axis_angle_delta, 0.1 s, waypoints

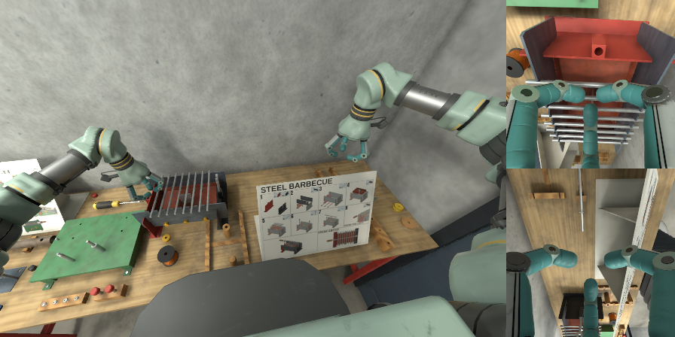R 505 -391 1117, -1 0 -100, -86 51 1, 35, tips 0 -26 133, 22 13 132, -22 13 132. L 555 292 990, -2 -17 -99, 86 51 -10, 16, tips 0 16 133, 14 -8 133, -14 -8 133. Base. Camera 107 -14 1522, 68 -11 -72, -16 -99 0

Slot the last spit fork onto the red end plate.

right position: -0.4 -13.1 -1.2; rotation: -0.01 0.00 -1.00 32.0; gripper: 3.5; thumb: 0.0 0.0 0.0; index: -0.1 0.0 0.0; middle: 0.1 0.0 0.0
left position: 0.0 0.0 0.0; rotation: 0.02 -0.20 -0.98 0.4; gripper: 1.6; thumb: 0.0 0.0 0.0; index: 0.0 0.0 0.0; middle: -0.1 -0.1 0.0
base: 0.0 0.0 0.0
